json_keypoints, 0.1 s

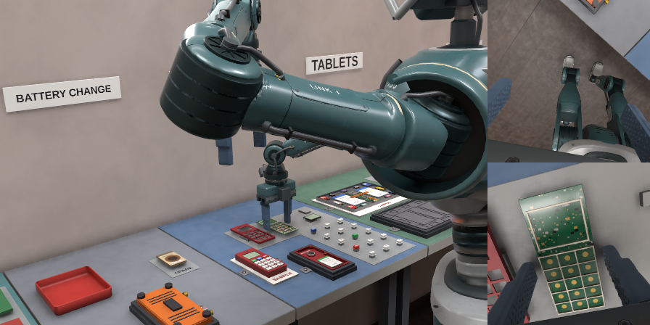R 529 -376 842, 0 0 -100, -44 -90 0, 67. L 327 202 1211, -1 -1 -100, 0 -100 1, 110. Base. Camera -45 920 1401, 45 -86 -26, -89 -45 -4
{"right": {"points": [528.8, -376.4, 962.4, 548.3, -336.9, 842.5, 509.6, -415.2, 842.2]}, "left": {"points": [328.0, 202.4, 1330.7, 327.2, 136.8, 1211.0, 327.4, 266.8, 1210.4]}, "base": [0.0, 0.0, 0.000]}

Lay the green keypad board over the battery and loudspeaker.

{"right": {"points": [528.7, -376.4, 961.9, 544.1, -344.8, 842.1, 513.4, -407.0, 841.8]}, "left": {"points": [328.1, 202.4, 1330.7, 327.3, 136.8, 1211.0, 327.5, 266.8, 1210.4]}, "base": [0.0, 0.2, 0.000]}
